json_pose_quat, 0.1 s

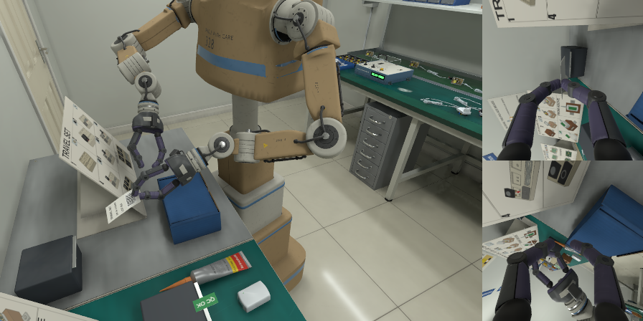R 438 82 1009, 41 55 -73, -88 4 -47, 24, tips 0 -21 146, 0 20 147. L 515 201 1014, 92 -22 -33, -33 5 -94, 0, tips 0 4 145, 0 -8 146. Base. Camera 663 783 1480, -52 -64 -56, -77 64 -1
{"right": {"position": [0.438, 0.082, 1.009], "rotation": [0.368, -0.693, 0.619, 0.033], "gripper": 0.024, "thumb": [0.000, -0.021, 0.146], "index": [0.000, 0.020, 0.147]}, "left": {"position": [0.515, 0.201, 1.014], "rotation": [0.353, -0.513, 0.633, -0.460], "gripper": 0.000, "thumb": [0.000, 0.004, 0.145], "index": [0.000, -0.008, 0.146]}, "base": [0.000, 0.000, 0.000]}

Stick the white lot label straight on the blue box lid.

{"right": {"position": [0.435, 0.086, 1.006], "rotation": [0.367, -0.680, 0.632, 0.052], "thumb": [0.000, -0.021, 0.147]}, "left": {"position": [0.455, 0.200, 1.009], "rotation": [0.351, -0.508, 0.634, -0.466], "thumb": [0.000, -0.002, 0.142], "index": [0.000, 0.004, 0.141]}}
